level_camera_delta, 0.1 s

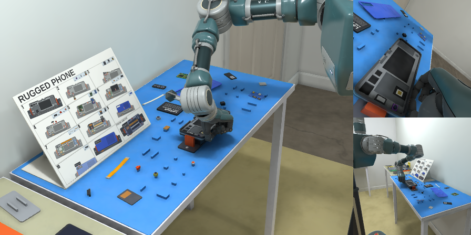R 87 776 1201, 2 100 3, 58 -4 81, 0, tips 17 40 107, 19 52 108, 6 43 74, -10 40 66, -21 39 59. Base. Camera 799, -2 50 86, 100 3 0

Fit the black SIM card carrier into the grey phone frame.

R499500500500500500501t501502498i501496498m500500499r500500499l500500499 B500500500
